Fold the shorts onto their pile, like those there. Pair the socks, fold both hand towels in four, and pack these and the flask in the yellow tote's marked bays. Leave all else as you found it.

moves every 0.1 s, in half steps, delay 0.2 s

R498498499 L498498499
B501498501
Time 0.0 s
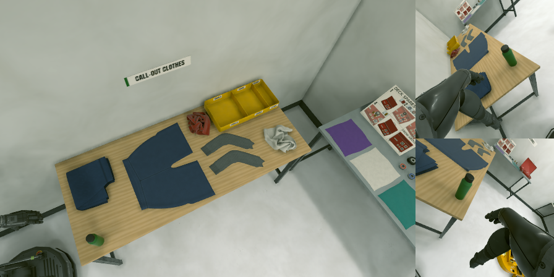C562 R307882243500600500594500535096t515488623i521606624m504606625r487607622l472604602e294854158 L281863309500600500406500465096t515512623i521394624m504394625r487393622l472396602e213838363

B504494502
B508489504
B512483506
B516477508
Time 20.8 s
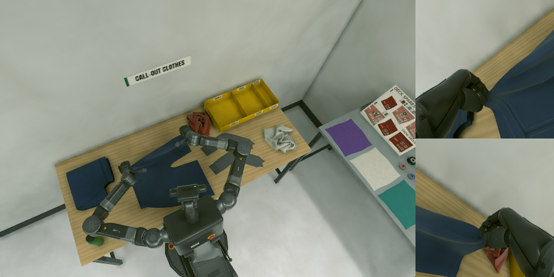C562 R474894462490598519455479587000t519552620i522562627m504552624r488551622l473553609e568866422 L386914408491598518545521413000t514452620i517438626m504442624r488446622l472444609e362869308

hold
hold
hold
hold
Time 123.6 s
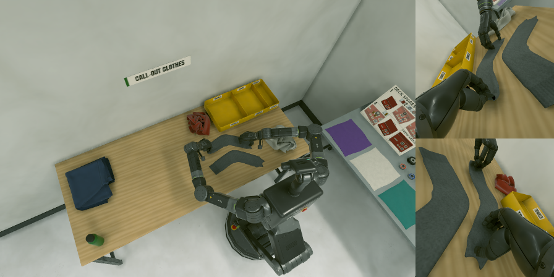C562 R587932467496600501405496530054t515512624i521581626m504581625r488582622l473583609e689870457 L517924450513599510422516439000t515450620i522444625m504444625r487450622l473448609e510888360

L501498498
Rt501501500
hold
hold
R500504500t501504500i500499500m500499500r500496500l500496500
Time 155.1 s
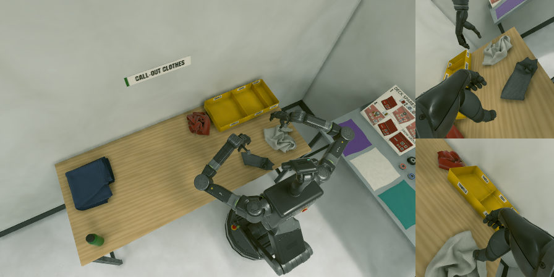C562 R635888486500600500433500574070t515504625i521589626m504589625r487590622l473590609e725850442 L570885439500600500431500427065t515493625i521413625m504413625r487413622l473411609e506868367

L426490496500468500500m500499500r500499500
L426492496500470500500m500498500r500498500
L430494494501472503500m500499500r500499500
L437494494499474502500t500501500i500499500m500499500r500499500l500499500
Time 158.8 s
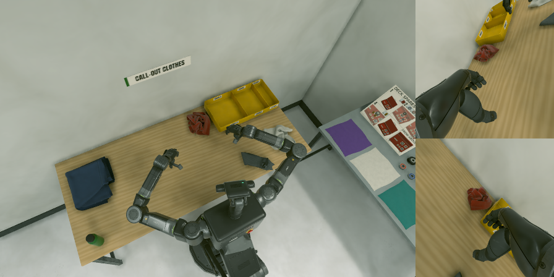C562 R556888458500600500434500575070t515504625i521589626m504589625r487590622l473590609e646850412 L461883410500600500469500405070t515495625i521411625m504411625r487410622l473408608e418866325

hold
hold
R492500512500502500500t500502500i500499500m500499500
R481502526500504500500t501507500i500497500m500498500r500499500l499500500
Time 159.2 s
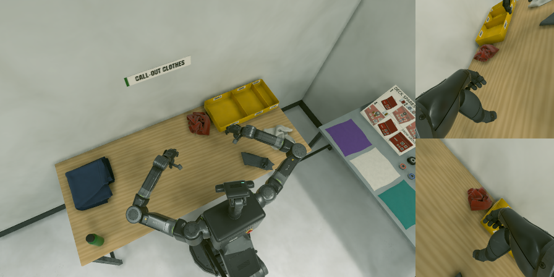C562 R556888458500600500434500575070t515504625i521589626m504589625r487590622l473590609e646850412 L461883410500600500469500405070t515495625i521411625m504411625r487410622l473408608e418866325

R468506544500506500500t500501500i500499500m500499500
R462508557500508500500t500507500i500496500m500497500r500498500l500499500
R457510565501508498500t500499500i500499500m500499500
R457510565503508499500t500499500i500499500m500498500r500498500
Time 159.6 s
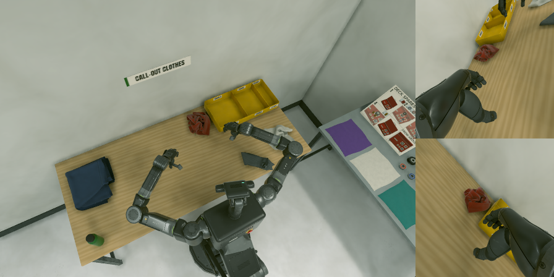C562 R550889466500600499437501577064t515508625i521587626m504587625r487589622l473588610e638850418 L461883410500600500469500405070t515495625i521411625m504411625r487410622l473408608e418866325

R457508565502510501500l499503499e438498531
R457508565502510501500m501500500r500498500l499502499
R457508565503510499500t500505500i500498500m500499500
R459510562503508499500t500501500i500499500r500498500l499503499
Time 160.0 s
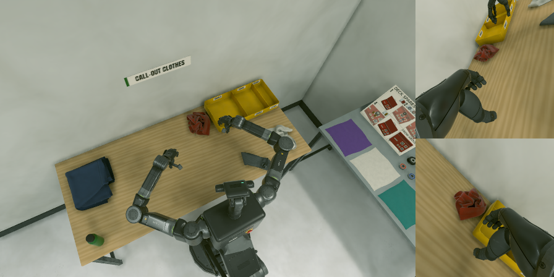C562 R540892483500600499443501582063t515508625i521586626m504586625r487586622l474585610e625850425 L461883410500600500469500405070t515495625i521411625m504411625r487410622l473408608e418865325

R466506552502508501500t500503500i500498500m500498500l499502499
R477502535t500499500i500499500m500499500
R491500518i500500499l500498500
Ri500501500l499504498
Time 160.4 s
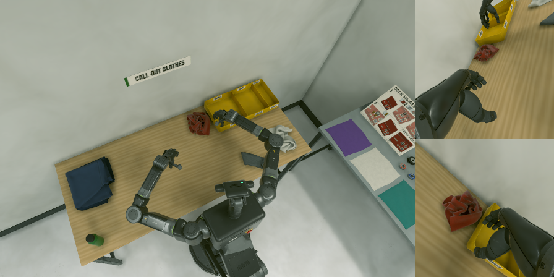C562 R533894492500600499446501584059t515510625i521584626m504584626r487585622l474583611e612851428 L461883410500600499469500405070t515495625i521411625m504411625r487410622l473408608e418865325

Ri500501500l499505498
hold
R499498497 B500499500
B504492500
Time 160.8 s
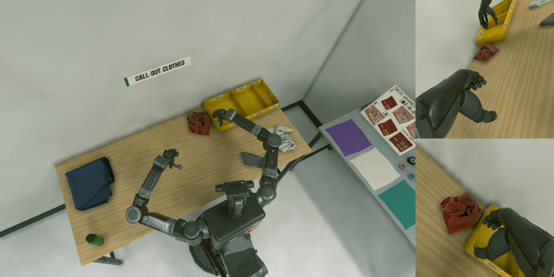C562 R533894493500600500446500584060t515510625i521585625m504584626r487585622l474583611e612852429 L461883410500600500469500405070t515495625i521411625m504411625r487410622l473408608e418865325

B510480500
B517467500
B521457500
B524451500
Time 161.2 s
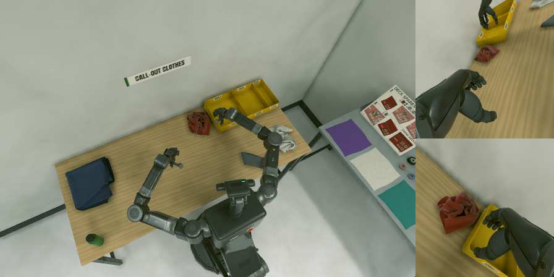C562 R539894501500600500446500584060t515510625i521585625m504584626r487585622l474583611e617852436 L467883419501600500469500405070t515496625i521411625m504411625r487410622l473408608e424865332

B524450501
B522455501
B517466500
B511479500
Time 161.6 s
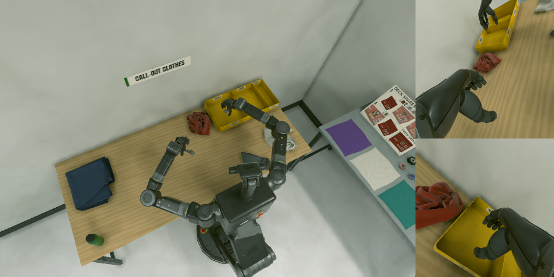C562 R552895519500600500446500584060t515510625i521585625m504584626r487585622l474583611e631852454 L481883437500600499469499405070t515496625i521411625m504411625r487410622l473408608e437865350

B505491500
hold
hold
hold
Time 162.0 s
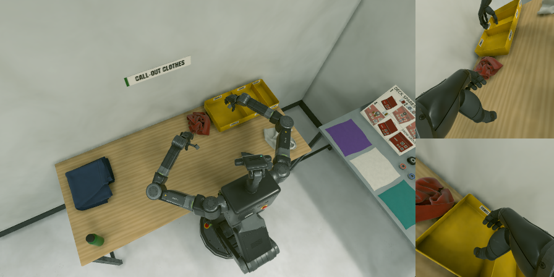C562 R555894523500600500446500584060t515510625i521585625m504584626r487585622l474583611e635851460 L483883440500600500469500405070t515496625i521411625m504411625r487410622l473408608e441865355

R507502504500502500500
hold
hold
hold
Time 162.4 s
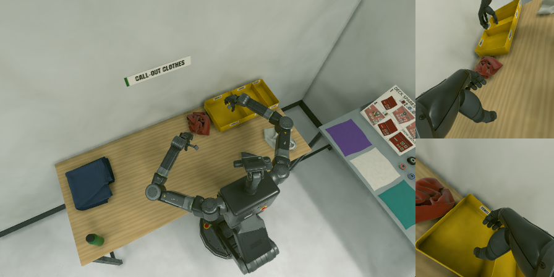C562 R556894524500600500447500585060t515510625i521585625m504584626r487585622l474583611e635852459 L484883441500600499469500405070t515496625i521411625m504411625r487410622l473408608e441865355

hold
hold
R502496497 L502498501i500501500m500501500r500501500
R507494490500496500500 L507498512504504498500t500498500i500503500l500501500
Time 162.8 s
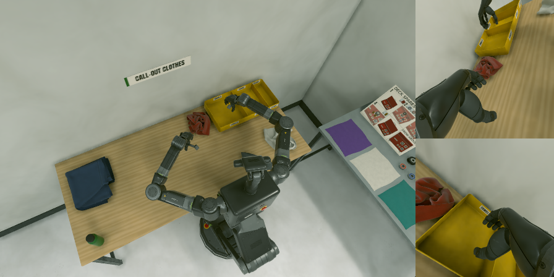C562 R556894524500600500447500585060t515510625i521585625m504584626r487585622l474583611e635851460 L484883441500600500469500405070t515496625i521411625m504411625r487410622l473408608e441865355

R511490481500494500500 L514498526508508496500t500492500i500506500m500502500r500503500l500503501
R516486472500490500500 L519502539510514492500t501500500i500502500m500501500
R519482464500488500500 L523504552513516492500t500491500i500506500m500504500r500504500l500504500
R521482461500486500500 L528508559517520489500t500499500i500501500m500502500r500502500l500502500
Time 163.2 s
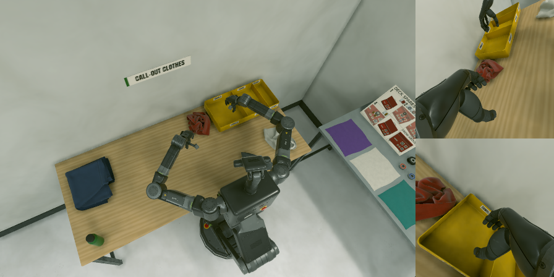C562 R558892520500600500442500582060t515510625i521585625m504584626r487585622l474583611e638851459 L487883448505600505462506408063t515492625i521415625m504412625r487413622l473411609e443867359

R522482459500484500500 L528510562518522488500t500496500i500503500r500504500l500503500
R521486461500484500500 L526514558518522488500t501485498i500509499m500505499l500502500
R518488462499484502500 L527516557518522488500t500497499i500503500m500505500r500504500l500504500
R517490463497484501500 L525520553519520486500t500501500m500505501r500503500l500503500
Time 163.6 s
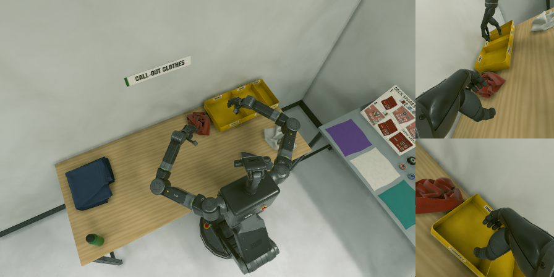C562 R562890513500600501434499576060t515510625i521585625m504584626r487585622l474583611e647851456 L492886460513598514451519415051t515484624i521421625m504416625r487417622l473415609e448872366

R518490466498482499500 L522522550520520487500t500497500i500502500m500501500r500505500l500504500
R515492469500482500500 L520524547519522489500t500488499i500508500m500501500
R513494473500484500500 L519526544518522488500t500498500i500504500m500505500r500504500l500504500
R512496474500484500500 L517530540518522488500r500503500
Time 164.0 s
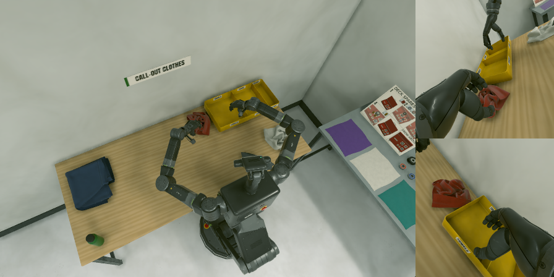C562 R566888506500600500425500567060t515510625i521585625m504584626r487585622l474583611e653851453 L498890472525594524440534427040t516478624i521425625m504420625r487422622l473420609e454879373

R509496475500484500500 L514532536518522488500t499503501i500501500m500505500r500504500l500504500
R510498478500484500500 L514532533518520488500t500499500i500501500m500500499l500503500
R506498480498482499500e512496493 L513534530517518489500t501489498i500506499m500501499
R501500481498476499500 L513542528512512493500t500498500i500500501m500501500
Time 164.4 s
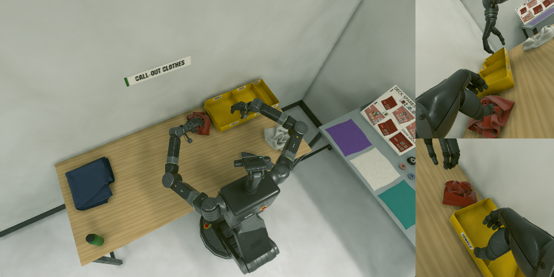C562 R568888501500600500417500556060t515510625i521585625m504584626r487585622l474583611e657852451 L502898482539587530433550444037t515478624i521428625m504425625r487427622l473425609e463885380

R495504482500472500500 L512548525t500492499i500503500m500504500
R489510481500472500500 L511556519t499506501i500498501m500502501
R486512481500476500500 L507556514
R487510484500480500500 L505548511i500498500
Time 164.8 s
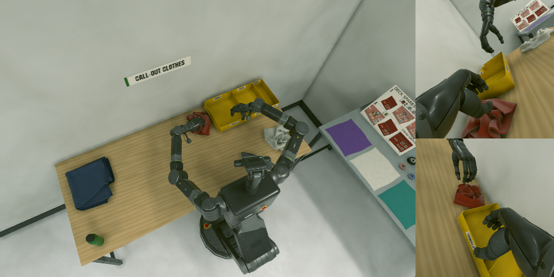C562 R567890497500600500408500539060t515510625i521585625m504584626r487585622l474583611e657852451 L505909487542585532432553449031t515475624i521429626m504428625r487427622l473425609e471889385

R489508488500484500500 L503534507
L502518501
R496500495
hold
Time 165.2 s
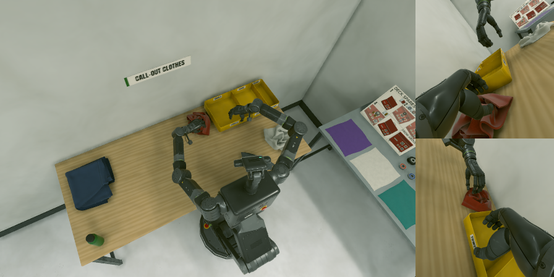C562 R566892496500600500405500531060t515510625i521585625m504584626r487585622l474583611e656854452 L505916489542585532433553449036t515479624i521428625m504428625r487427622l473425609e475890387

hold
hold
L499498497
R499496497
L499498497
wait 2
L499504497
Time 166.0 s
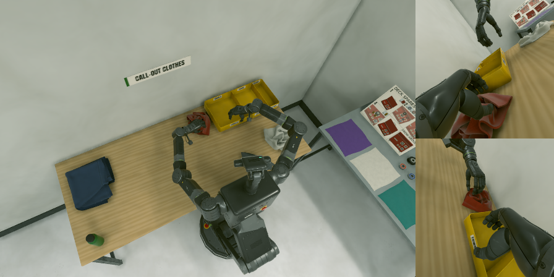C562 R565892496500600500405500531060t515510625i521585625m504584626r487585622l474583611e655854452 L505916489542585532432553448036t515479624i521428625m504428625r487427622l473425609e475890387

L499512497
L501518496
L501520496
L499524497
L499528497
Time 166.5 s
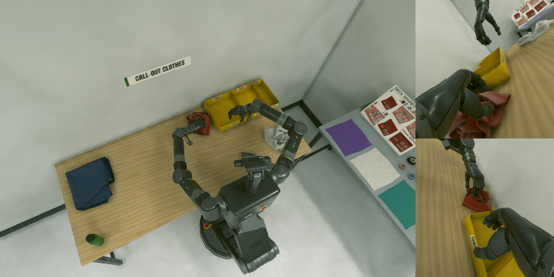C562 R565892496500600500405500531060t515510625i521585625m504584626r487585622l474583611e656854452 L505920488542585532432553448036t515479624i521428625m504428625r487427622l473425609e476892387

L503528499
L504526501
L511516505
L518506509
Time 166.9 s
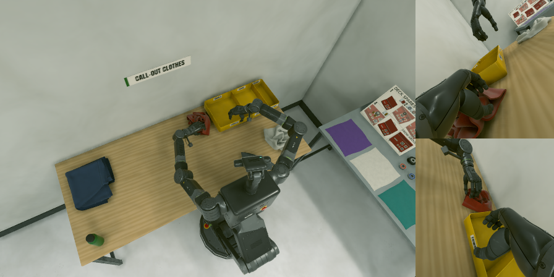C562 R565892496500600500405500531060t515510625i521585625m504584626r487585622l474583611e656854452 L506925489542585532433553449036t515479624i521428625m504428625r487427622l473425609e478893388

L520500513
L520498513
L518496509
L514496507
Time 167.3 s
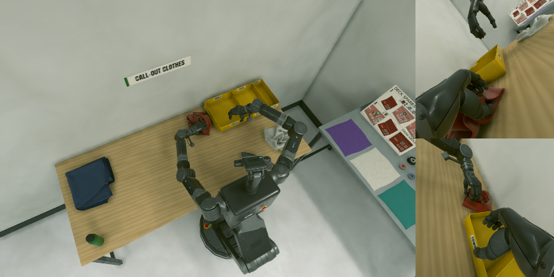C562 R565892496500600500405500531060t515510625i521585625m504584626r487585622l474583611e656854452 L509927491542585532432553449036t515479624i521428625m504428625r487427622l473425609e482892391

hold
L503498499
hold
hold
